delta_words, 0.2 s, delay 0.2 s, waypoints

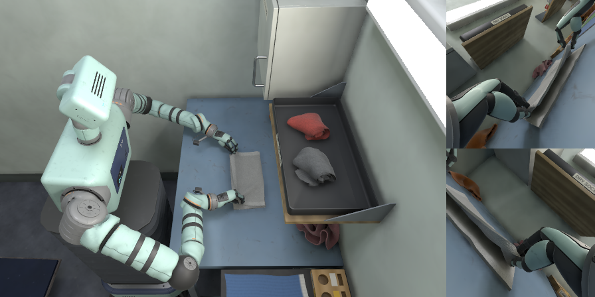R 41 1036 585, 58 80 15, 78 -60 19, 0, tips 12 31 105, 18 44 106, 4 42 107. L 21 1034 833, 53 80 -28, -70 60 38, 0, tips 12 -31 105, 19 -44 106, 3 -43 106. Base. Camera 1072, -2 77 63, 100 2 0

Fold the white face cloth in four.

R left 6 down 5 near 1 tipleft 2t507538478i498475486m501485490 L left 3 down 6 tipaway 1 tipleft 1t506461476i496526485m501514491 B501500500
